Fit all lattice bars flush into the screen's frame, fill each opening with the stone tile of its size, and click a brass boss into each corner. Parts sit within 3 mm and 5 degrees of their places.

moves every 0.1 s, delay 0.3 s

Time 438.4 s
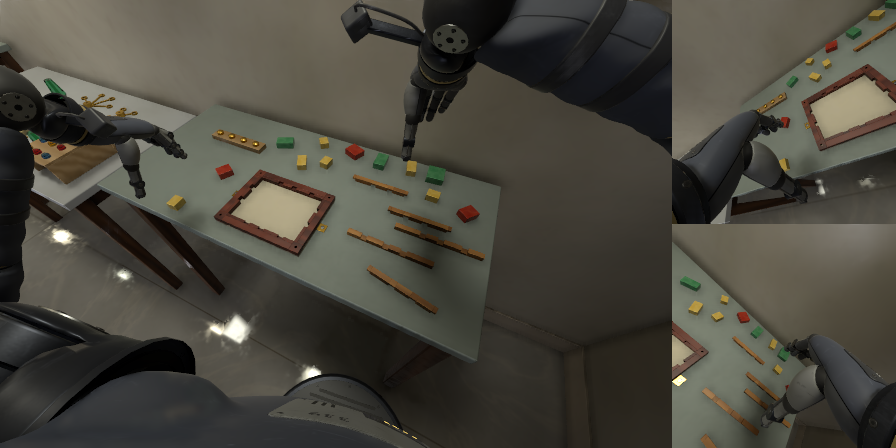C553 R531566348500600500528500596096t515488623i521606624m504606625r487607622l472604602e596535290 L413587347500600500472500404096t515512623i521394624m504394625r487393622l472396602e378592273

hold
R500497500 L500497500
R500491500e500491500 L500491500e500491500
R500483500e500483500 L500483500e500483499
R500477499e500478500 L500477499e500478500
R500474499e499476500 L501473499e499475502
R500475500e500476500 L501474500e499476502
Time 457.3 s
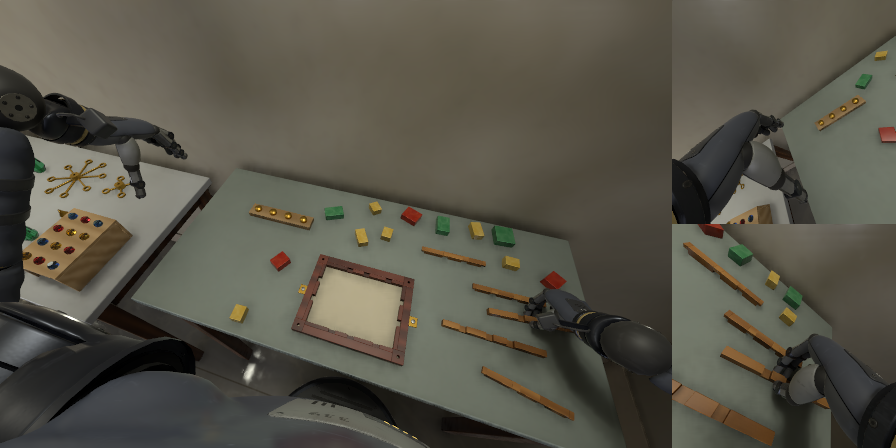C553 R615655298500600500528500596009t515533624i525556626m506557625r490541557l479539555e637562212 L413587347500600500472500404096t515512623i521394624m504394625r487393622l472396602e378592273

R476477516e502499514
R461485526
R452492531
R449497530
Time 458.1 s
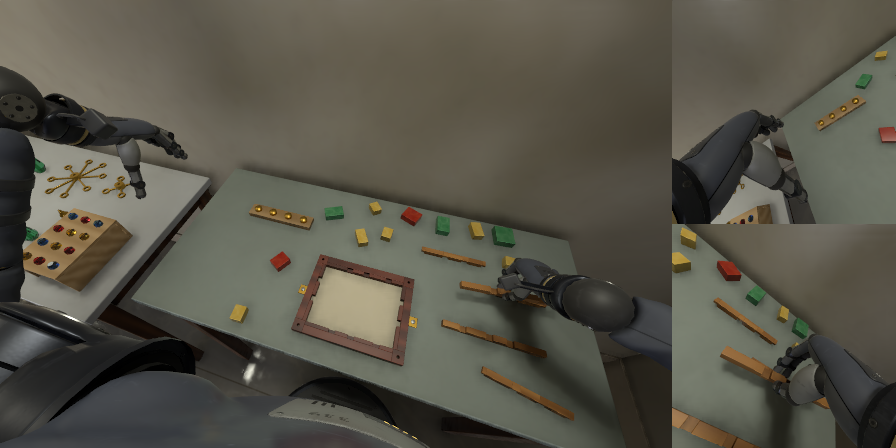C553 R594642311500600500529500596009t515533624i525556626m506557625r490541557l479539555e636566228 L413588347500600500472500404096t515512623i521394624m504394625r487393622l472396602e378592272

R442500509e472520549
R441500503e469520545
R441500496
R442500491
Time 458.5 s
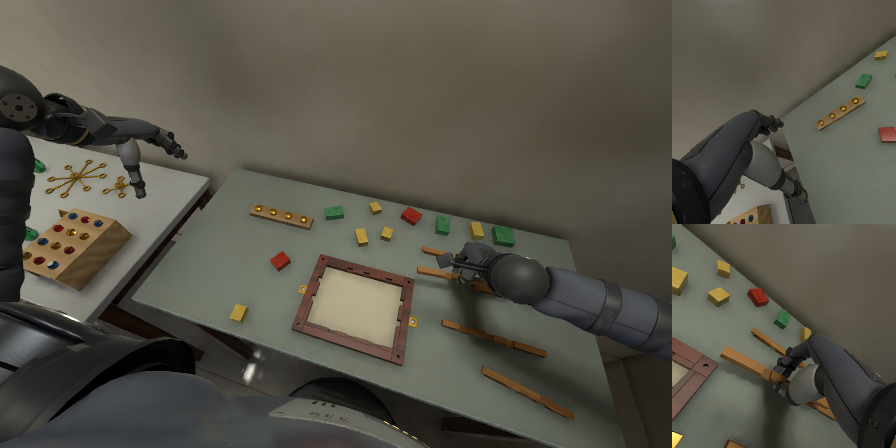C553 R566641320500600500529500596009t515533624i525556626m506557625r490541557l479539555e625577256 L413587347500600500472500404096t515512623i521394624m504394625r487393622l472396602e378592273

R443500486
R443500482e456509538
R445501479e453495543
R449502478e450488542
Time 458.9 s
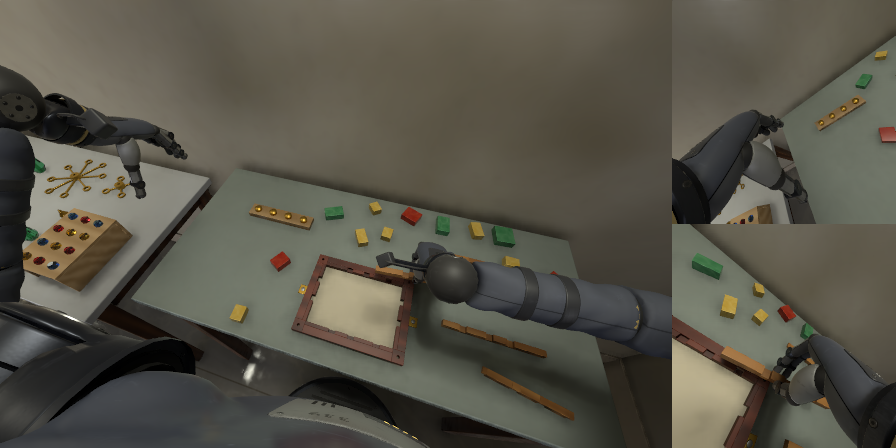C553 R541641318500600500529500596009t515533624i525556626m506557625r490541557l479539556e609587273 L413588347500600500472500404096t515512623i521394624m504394625r487393622l472396602e378592273

R455505478e451489534
R462507481e455491525
R474512486e466495516
R485516492e479502507
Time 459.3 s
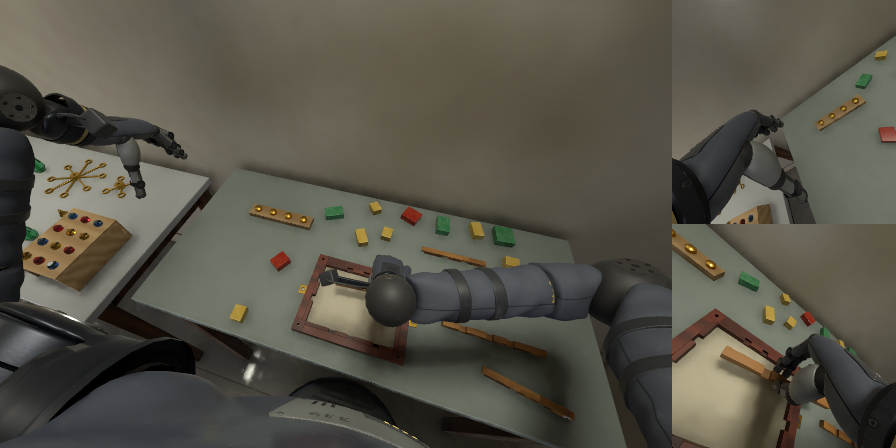C553 R518642309500600500528500596009t515533624i525556626m506557625r490541557l479539556e588583290 L413587347500600500472500404096t515512623i521394624m504394625r487393622l472396602e378592273

R494511496
R498504499
hold
hold
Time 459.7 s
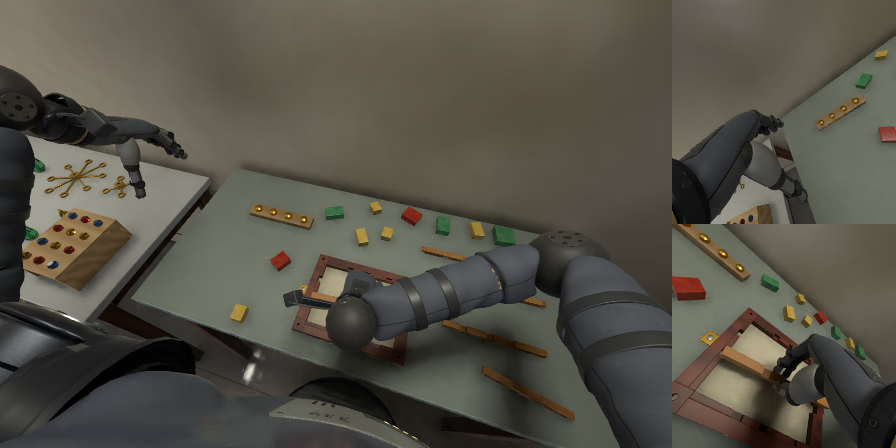C553 R508647304500600500529500596009t515533624i525556626m506557625r490541557l479539556e578583294 L413587347500600500472500404096t515512623i521394624m504394625r487393622l472396602e378592273

R500501501495504501500
R500503503491508503500
R500504503493506502500
R500505501
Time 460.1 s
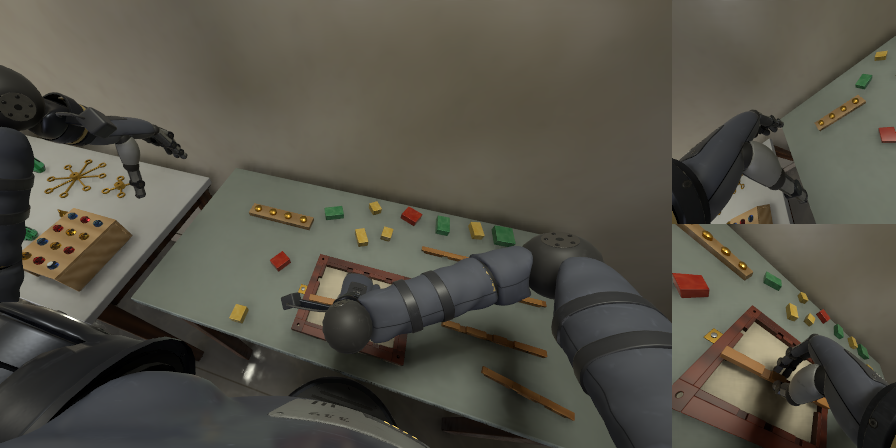C553 R507648304500600499529501596009t515533624i525556626m506557625r490541557l479539556e578584294 L413587347500600500472500404096t515512623i521394624m504394625r487393622l472396602e378592273

R500504499
R500502499
R501501499
R502502499
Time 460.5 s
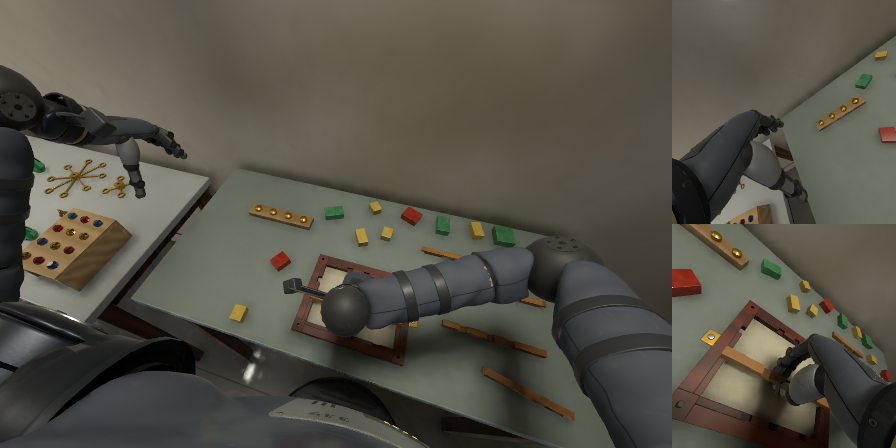C553 R507650304497600491536509593009t515533624i525555625m506557625r490541557l479539556e578585293 L413587347500600500472500404096t515512623i521394624m504394625r487393622l472396602e378592273

hold
R502501499
R502501500
R502501502
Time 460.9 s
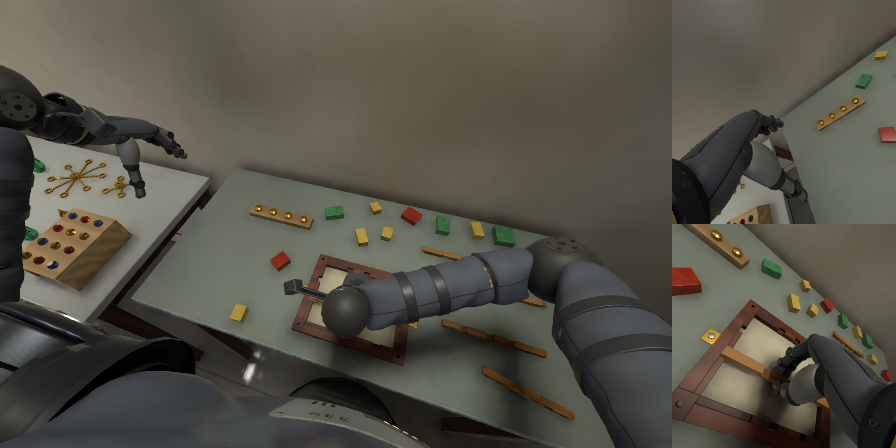C553 R507650304497600491535509593008t515533624i525556626m506557625r490541557l479539556e579585293 L413587347500600500472500404096t515512623i521394624m504394625r487393622l472396602e378592273

R502501502
R502501502
R501502502501500500500
R501502501503500499500
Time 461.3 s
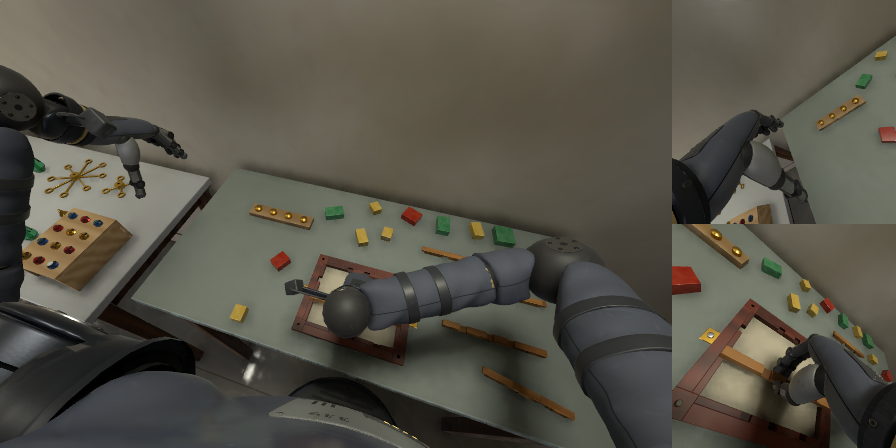C553 R508650304497600491535509593009t515533624i525556626m506557625r490541557l479539556e579585293 L413587347500600500472500404096t515512623i521394624m504394625r487393622l472396602e378592273

R500503499505500498500
R500504498507500498500
R500504498506500499500
R500503498505500499500
